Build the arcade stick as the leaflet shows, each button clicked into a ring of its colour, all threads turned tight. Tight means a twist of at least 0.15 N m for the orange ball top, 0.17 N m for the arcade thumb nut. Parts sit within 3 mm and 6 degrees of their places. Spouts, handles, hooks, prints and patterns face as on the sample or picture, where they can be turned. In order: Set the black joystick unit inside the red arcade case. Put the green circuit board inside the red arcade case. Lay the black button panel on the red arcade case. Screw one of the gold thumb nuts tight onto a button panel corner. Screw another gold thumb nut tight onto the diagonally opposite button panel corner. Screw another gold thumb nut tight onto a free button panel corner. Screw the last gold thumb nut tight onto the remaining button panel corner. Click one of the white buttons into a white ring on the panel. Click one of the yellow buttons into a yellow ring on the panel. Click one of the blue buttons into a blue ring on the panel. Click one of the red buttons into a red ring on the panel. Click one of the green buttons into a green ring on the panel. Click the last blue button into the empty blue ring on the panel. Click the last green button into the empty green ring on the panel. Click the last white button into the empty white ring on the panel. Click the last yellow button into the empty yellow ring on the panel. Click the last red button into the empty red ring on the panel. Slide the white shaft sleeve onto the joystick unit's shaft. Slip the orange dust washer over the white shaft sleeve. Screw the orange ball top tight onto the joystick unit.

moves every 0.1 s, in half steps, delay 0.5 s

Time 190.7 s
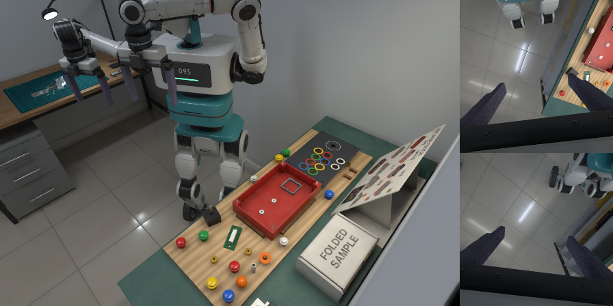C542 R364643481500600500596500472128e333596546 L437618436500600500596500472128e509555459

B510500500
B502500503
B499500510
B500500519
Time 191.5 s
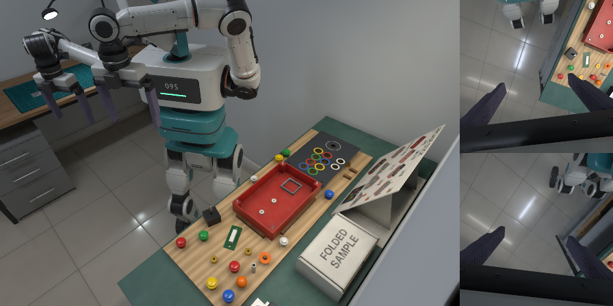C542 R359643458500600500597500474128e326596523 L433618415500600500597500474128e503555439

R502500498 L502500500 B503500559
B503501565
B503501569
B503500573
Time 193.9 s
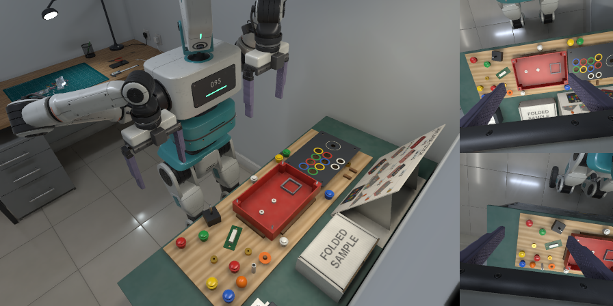C542 R451643388500600500571500571128e379596391 L526618431500600500571500571128e539554505

L500500500
hold
hold
hold
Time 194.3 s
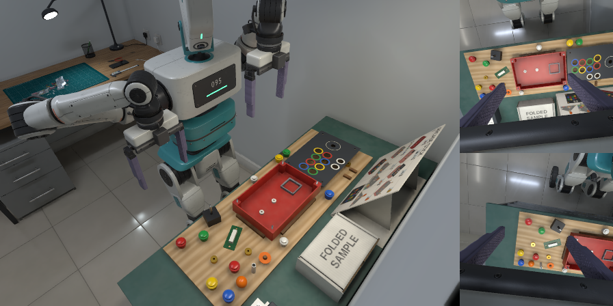C542 R451643388500600500570500571128e379596391 L526618431500600500570500571128e539555505

R498504498500502500500
R494510496502506500500
R492516492502512498500e490520500
R490522490502516498500e486528500
R490528490504518498500e484538498
R490536490506520498500e486546496
R492542492506522496500e490554496
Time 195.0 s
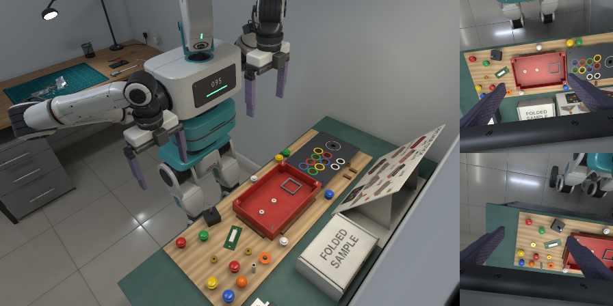C542 R451644387500600500572500570128e379598390 L526618431500600500570500571128e539555505

R498548494508522496500e496562492
R506554498508520498500e502562488
R514556504508518500500e508564486
R522558510508516500500e518568480
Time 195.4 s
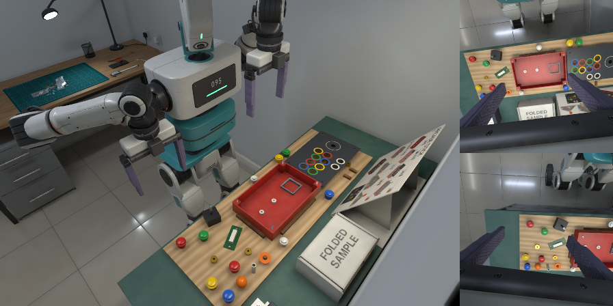C542 R449650385503600503581496559128e376606390 L526618431500600500570500571128e539554505

R530558516508512500500e530570478
R540554520506508500500e538564476
R544548524502506502500e548556474
R548544526500504504500e554548472
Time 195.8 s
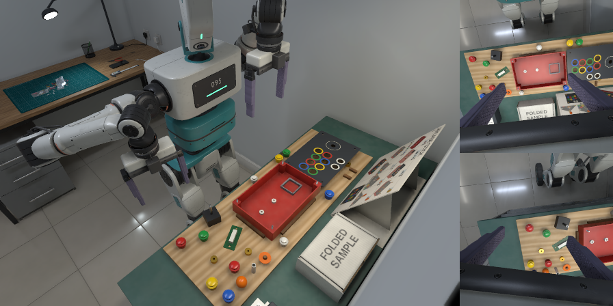C542 R450662385506599509589491545128e376620387 L526618431500600500570500571128e539554505

R550538528498500504500e560540472
R550532528496498502500e562534476
R548526528494496502500e560522476
R544522526492494502500e560512478
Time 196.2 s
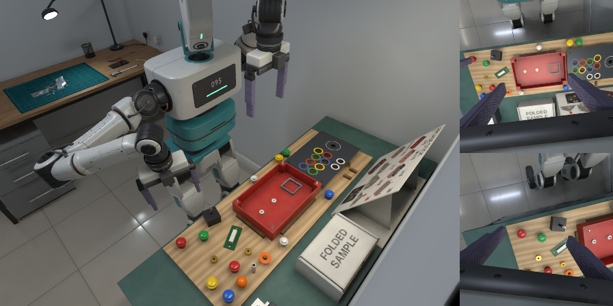C542 R458674389506599513592490538128e384634382 L526618431500600500570500571128e539554505

R540516522490494502500e556506480
R532512518490496502500e552506486
R526510514492496502500e538502488
R520508512494496500500e530494492
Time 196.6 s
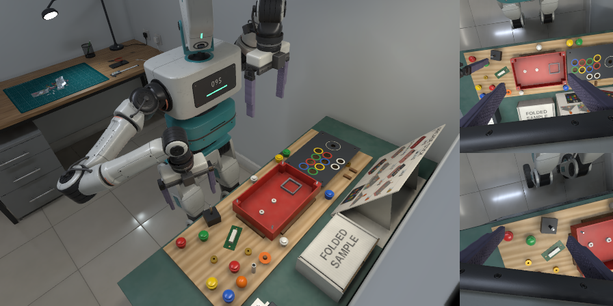C542 R470682396502600509591494540128e398642376 L526618431500600500570500571128e539554505

R514504508494498500500e522496494
R510502504496498500500e516500496
hold
hold
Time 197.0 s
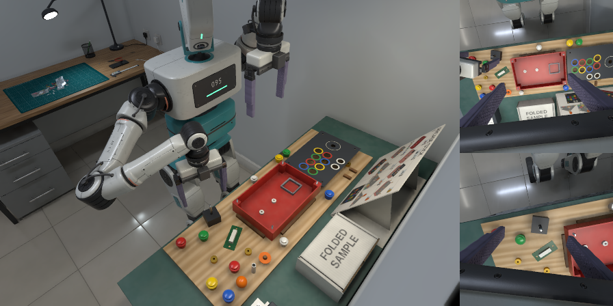C542 R476684399500600503590499543128e410643373 L526618431500600500570500571128e539554505

hold
R500510502500500500460 L510512506500496500460e518504504
R500526502500500500460e488496502 L522526512500492500460e536510510
R500544500500500500460e480494502 L536546520500488500460
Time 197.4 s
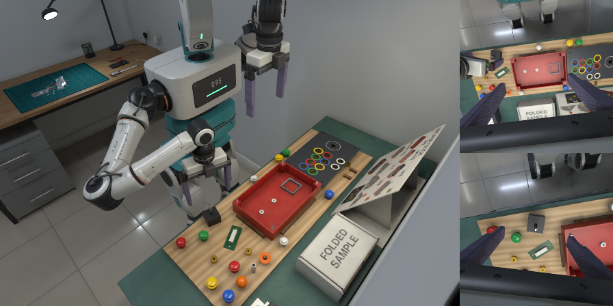C542 R479685401500600500590500544128e414643372 L526618431500600500570500571128e539555505

R500558500 L548560528500482500500
R498562500500500500460 L556570536500478500460e558522532
R500558500500500500476 L560576538500478500463
R500542500 L564578538500476500500
R498526502 L562578536500476500500e554532530
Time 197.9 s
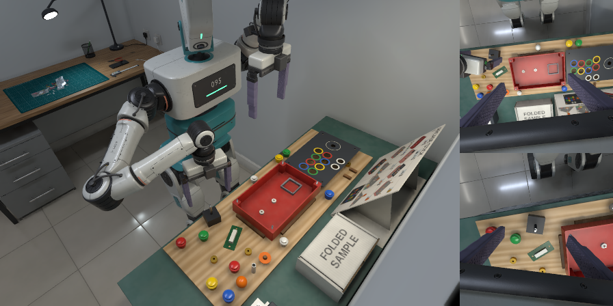C542 R479689401500600500590500545126e412642372 L529622432500600500567500574128e545556507

R500512500 L560576536500478500500e556538530
L562578538500478500500e558544530
L562578538500476498500e560552530
L562578538500476498500e562566532
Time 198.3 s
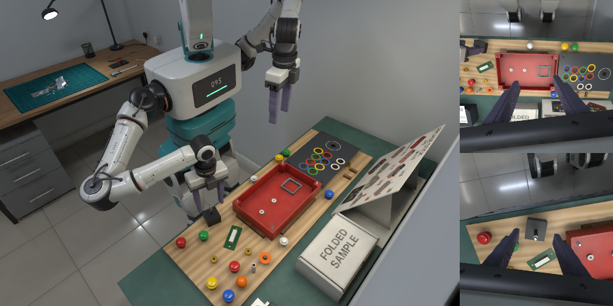C542 R479702401499600500590500544070e409646374 L542638440500600500554500584061e556561515

L562576536500476500500e556570534
L562576538500476500500e550570536
L562576538500478498500e544572536
L562578538500478498500e536570536
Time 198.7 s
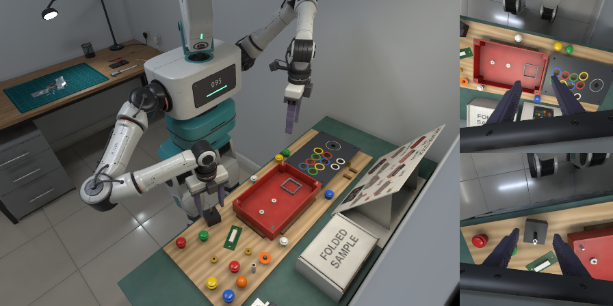C542 R479704401500600500590500544070e409646374 L557657450500600500536500593061e570571522

L562578536500476500500e530572536
L562576536500476500500e524568538
L562576538500478498500e518564534
L562576536500478498500e512554530
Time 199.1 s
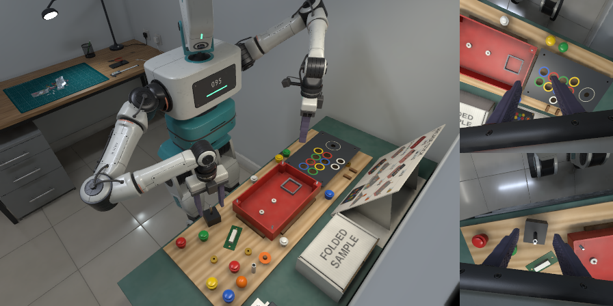C542 R479704401500600500590500544070e409646374 L570674458500600500519500598061e581587530

L558572534500478500500e508550526
L550562530500480500500e506546522
L536544522500486498500e504534512
L522526512500492498500e502518504
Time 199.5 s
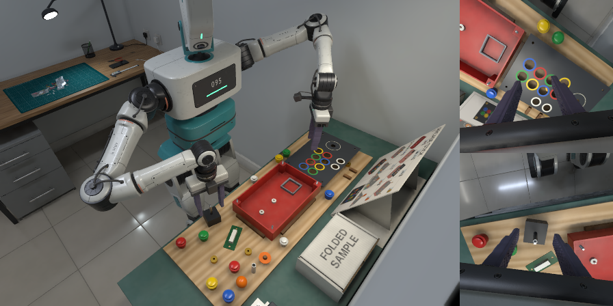C542 R479704401500600500590500544070e409646374 L584692467500600500501500600061e587602538

L510512506e500504502
hold
hold
hold
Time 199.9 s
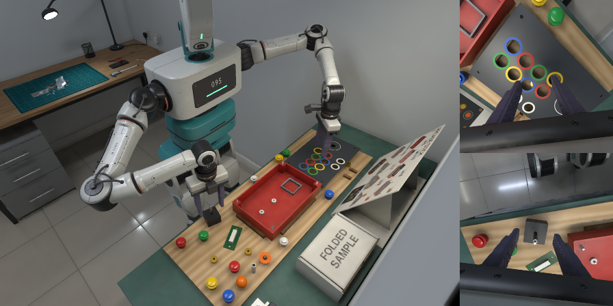C542 R479704401500600500590500544070e409646374 L595705473500600500487500599061e588612543

R500512498 L498508498
R500526496 L498518498
R498536494 L498528500
R498540496 L498532500
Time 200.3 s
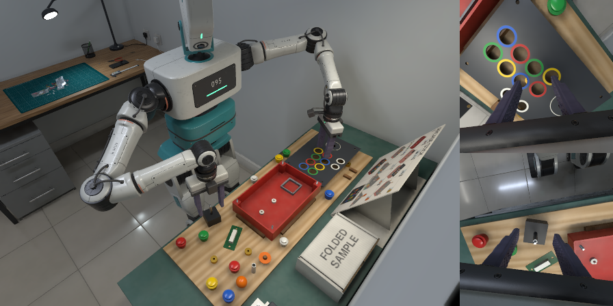C542 R479704401500600500590500544070e409647374 L596707474500600500485500599061e588612544

R500534500 L500528500
R500526500 L500520500
hold
R500504500 L500502500
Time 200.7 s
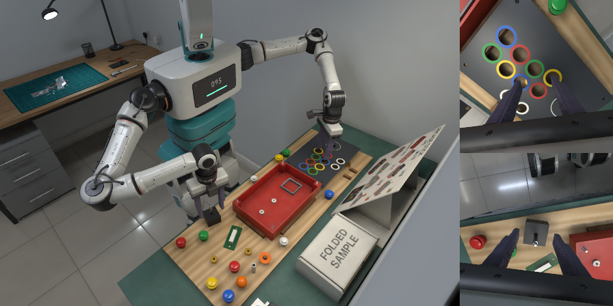C542 R478710400500600500590500544070e408648375 L595711474500600500485500599061e588614543

hold
R500500502500500500460 L500500500500500500460
R500500500500500500460 L500500500500500500460
R500500500500500500460 L500500500500500500460
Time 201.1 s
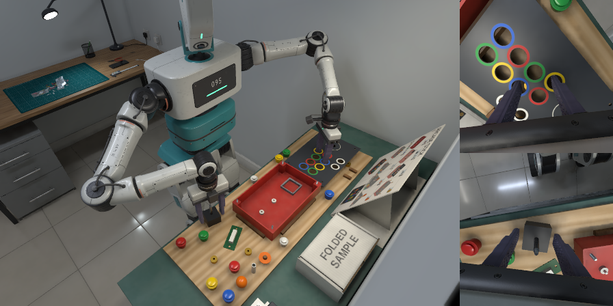C542 R478715400500600500590500544070e407650376 L596715474500600500485500599061e589615541

R500500500500500500460 L500500500500500500460
R500500500500500500490 L500500500500500500490
R500500500500500500490 L500500500500500500490
R500500500500500500490 L500500500500500500490
hold
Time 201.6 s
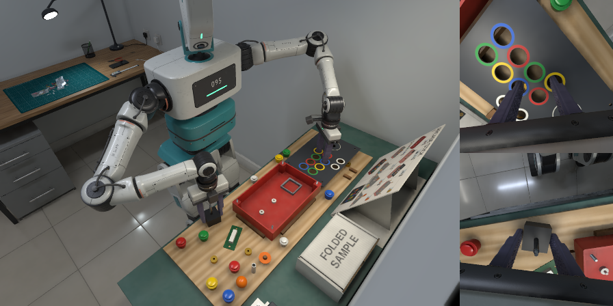C542 R478715400500600500590500544050e407650376 L596715474500600500485500599051e589615541

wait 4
R500484500
R500466500
R500440500
R504418500
R518410506
R536416516500498500500e560464476
R562452528500492500500e586462477
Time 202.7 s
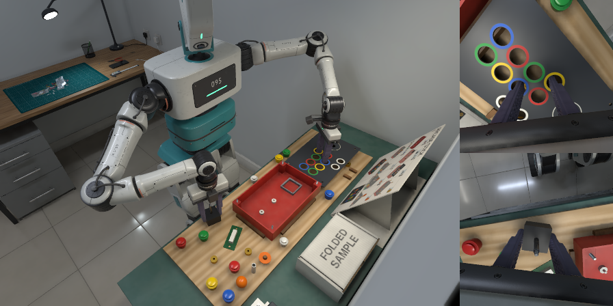C542 R478711400500600500590500545050e407649376 L596715474500600500485500599051e589615541

R586488537502488500500e604474485
R594508543502488500500e610486497
R594514543500490498500e606500509
R596516543500490498500
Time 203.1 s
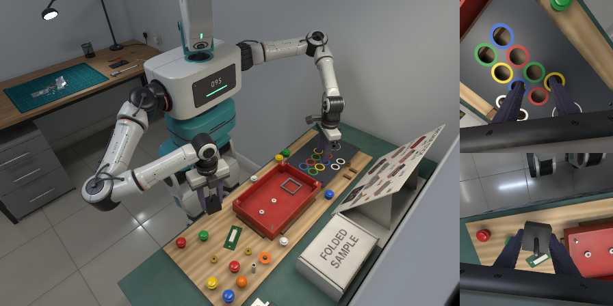C542 R484692402500600499589500546050e415642372 L596715474500600500485500599051e589615541

R596518541500488498500
R596518541500488498500
R596518543500490498500
R596516543500490498500
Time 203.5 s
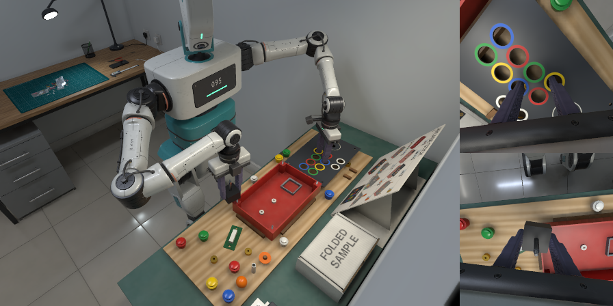C542 R502693410499600500585500552050e439639371 L596715474500600500485500599051e589615541

R596516541500488496500
R596516543500488496500
R594518541500490498500
R588516539500490498500
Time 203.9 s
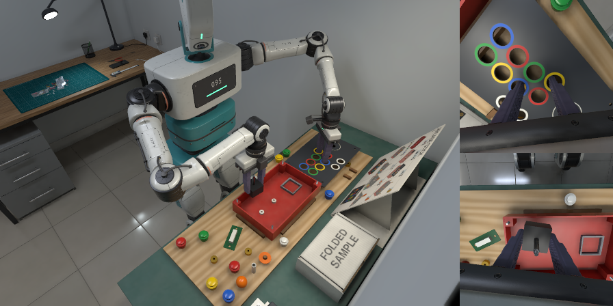C542 R523697420499600500580501559050e461641379 L596715474500600500485500599051e589615541

R576514533500490498500
R556510522500494496500
R534506514
R516502506500498498500
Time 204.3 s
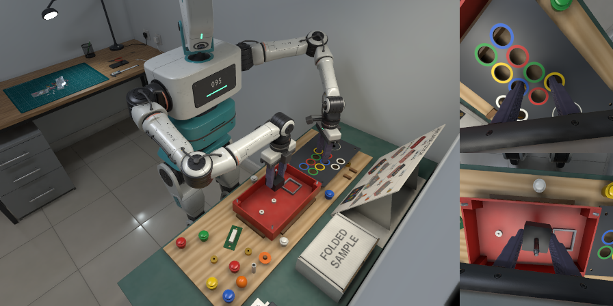C542 R543701429499600500575501566050e479640391 L596715474500600500485500599051e589615541

hold
hold
hold
R500512500
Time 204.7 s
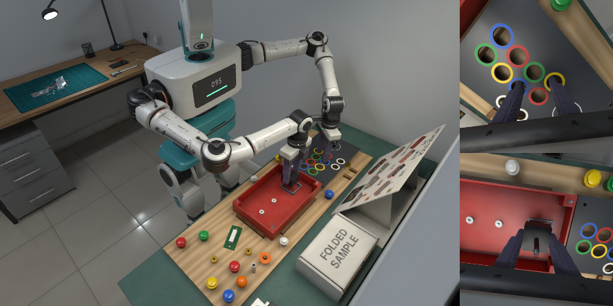C542 R556703435500600500572500569050e488639401 L596715474500600500485500599051e589615541

R500526498
R500530500
R500526500
R500522500
R500518500
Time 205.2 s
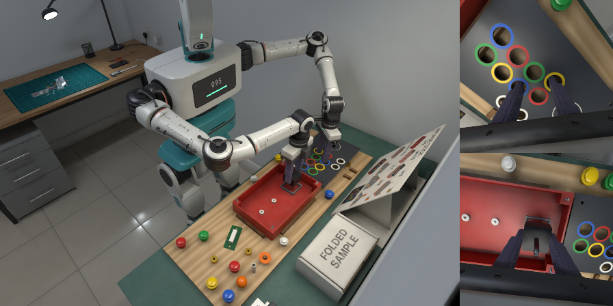C542 R556704435500600500572500570050e489640402 L596715474500600500485500599051e589615541

R500516500
R500514500
R500508500
hold
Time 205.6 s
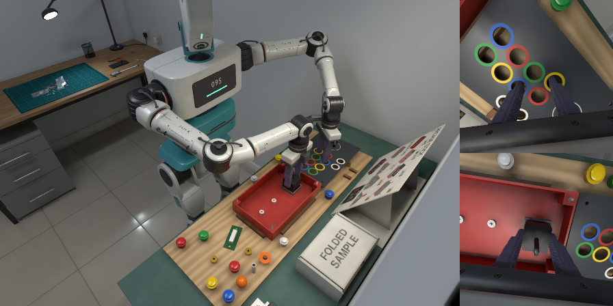C542 R556710435500600500571500570050e488642402 L596715474500600500485500599051e589615541

hold
R500502500502498500512
R500500500
R500500500500500500500
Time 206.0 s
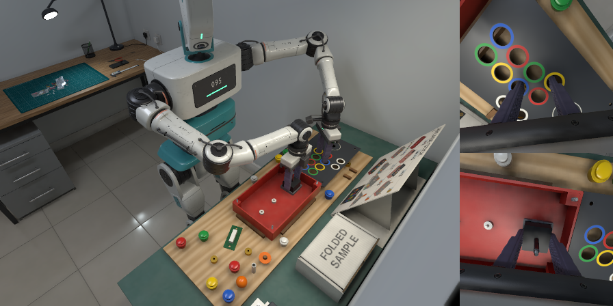C542 R556713435500600500572500570050e488644403 L596715474500600500485500599051e589615541

hold
hold
hold
hold
hold
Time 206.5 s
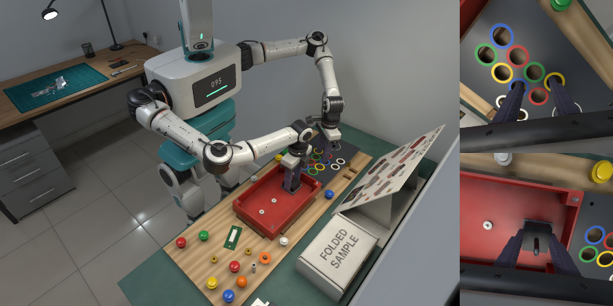C542 R556713435500600500571500570050e488644403 L596715474500600500485500599051e589615541

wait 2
R500492500
R500476500
R500452500
R500430500
R496414496500502500500e502466490
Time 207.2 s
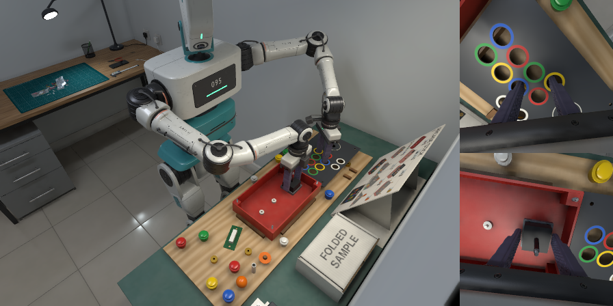C542 R556713435500600500571500570062e488644403 L596715474500600500485500599051e589615541

R490406490500504500500
R470430474500514500468
R444476450500530502500
R428512434500540502500
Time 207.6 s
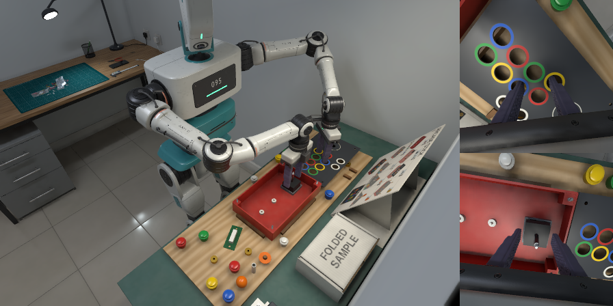C542 R556701434500600500571500570062e489639401 L596715474500600500485500599051e589615541

R422524431500542500500
R422524431500540502500
R424522431502540502500
R424524431502540502500e414524457
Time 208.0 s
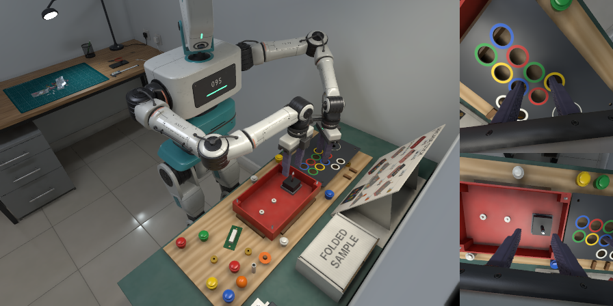C542 R550689429501600500579500561062e484634394 L596715474500600500485500599051e589615541

R422524431500540502500e412522463
R422524431500540502500
R424522431500540502500
R424522431500540502500
